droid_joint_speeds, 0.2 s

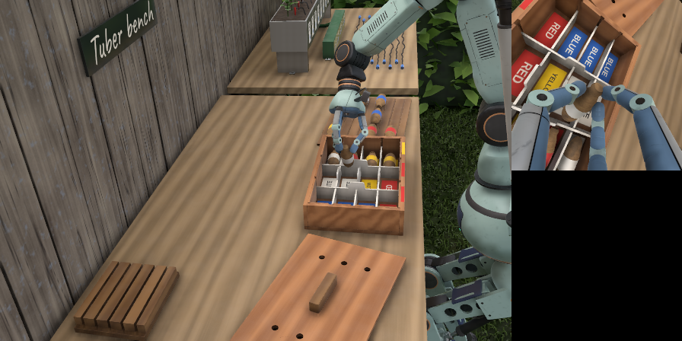R joints 1 2 122 49 63 -45, 335 166 136, -9 68 -73, 98 21 7, 21, tips 0 -24 149, 11 9 148, -15 11 147. Torso joints 156. Base. Camera -30 1434 846, 38 -77 -50, -91 -40 -9

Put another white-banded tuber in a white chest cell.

[0.00, 0.19, 0.10, 0.12, -0.18, -0.26, 0.95, 0.000, 0.000, 0.000, 0.000, 0.000, 0.000, 0.000, 0.000, 0.000, 0.000, 0.000, 0.000, 0.00]
